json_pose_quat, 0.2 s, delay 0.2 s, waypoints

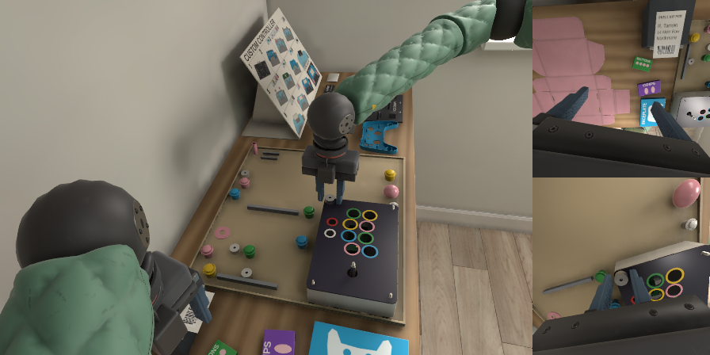R 758 -82 871, 0 0 -100, -98 -20 0, 31. L 741 393 1043, 0 0 -100, 0 -100 0, 110. Base. Camera 514 461 1447, 46 -61 -65, -84 -52 -11
{"right": {"position": [0.758, -0.082, 0.871], "rotation": [0.003, -0.774, 0.633, 0.001], "gripper": 0.031}, "left": {"position": [0.741, 0.393, 1.043], "rotation": [0.000, 1.000, 0.000, -0.001], "gripper": 0.110}, "base": [0.000, 0.000, 0.000]}

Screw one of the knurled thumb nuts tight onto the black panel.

{"right": {"position": [0.758, -0.081, 0.871], "rotation": [0.001, -0.966, 0.258, -0.002]}, "left": {"position": [0.742, 0.394, 1.043]}}
